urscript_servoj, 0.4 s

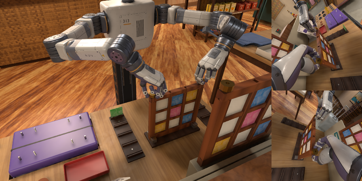R joints 92 37 -80 76 107 -70 -31, 633 -131 274, -1 -1 -100, 37 93 -1, 22, tips 15 28 125, 24 66 125, 6 66 125, -10 40 66, -21 39 60. L joints 92 33 -79 73 109 -71 -36, 635 103 275, 1 -1 -100, -27 96 -1, 10, tips 9 -35 123, 25 -63 125, 6 -57 124, -10 -43 56, -22 -42 51. Torso joints 712. Base. Camera 1135 -393 719, -74 29 -60, 38 92 -3
servoj([1.6108, 0.6473, -1.3925, 1.3294, 1.8703, -1.2216, -0.5368]) # right
rq_move(195) # right
set_thumb([0.015, 0.028, 0.125]) # right
set_index([0.024, 0.066, 0.125]) # right
set_middle([0.006, 0.066, 0.125]) # right
set_ring([-0.010, 0.040, 0.066]) # right
set_little([-0.021, 0.039, 0.060]) # right
servoj([1.6007, 0.5823, -1.3771, 1.2827, 1.9025, -1.2320, -0.6274]) # left
rq_move(229) # left
set_thumb([0.009, -0.035, 0.123]) # left
set_index([0.025, -0.063, 0.125]) # left
set_middle([0.006, -0.057, 0.124]) # left
set_ring([-0.010, -0.043, 0.056]) # left
set_little([-0.022, -0.042, 0.051]) # left
set_torso([0.712])
set_base([0.000, 0.000, 0.0000])

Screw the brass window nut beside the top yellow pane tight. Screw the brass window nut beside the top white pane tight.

servoj([1.5866, 0.5948, -1.3431, 1.2192, 1.9608, -1.3434, -0.8059]) # right
rq_move(204) # right
set_thumb([0.015, 0.029, 0.124]) # right
set_index([0.024, 0.067, 0.125]) # right
set_middle([0.006, 0.059, 0.125]) # right
servoj([1.6048, 0.5884, -1.3796, 1.3044, 1.9021, -1.2348, -0.6132]) # left
rq_move(254) # left
set_thumb([0.020, -0.059, 0.113]) # left
set_index([0.021, -0.048, 0.120]) # left
set_middle([0.006, -0.047, 0.117]) # left
set_little([-0.021, -0.041, 0.051]) # left
set_base([0.000, 0.000, -0.0004])
